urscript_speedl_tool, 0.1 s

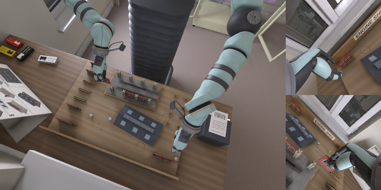R -153 613 345, 2 100 -9, -36 -8 -93, 0, tips 12 33 104, 17 44 105, 3 45 105. L 149 610 63, 0 100 0, 33 0 94, 20, tips 13 -17 104, 13 -62 106, 6 -36 62. Base. Camera 758, 4 92 40, 100 -4 0

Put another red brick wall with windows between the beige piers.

speedl(in_tool([0.179, -0.002, 0.018, -0.02, 0.07, 0.01]), a=5) # right
rq_move(255) # right
set_thumb([0.000, 0.000, 0.000]) # right
set_index([0.000, 0.000, 0.000]) # right
set_middle([0.000, 0.000, 0.000]) # right
speedl(in_tool([-0.003, -0.002, 0.001, 0.00, 0.00, 0.00]), a=5) # left
rq_move(189) # left
set_thumb([0.000, 0.000, 0.000]) # left
set_index([0.000, 0.000, 0.000]) # left
set_middle([0.000, 0.000, 0.000]) # left
set_base([0.000, 0.000, 0.00])
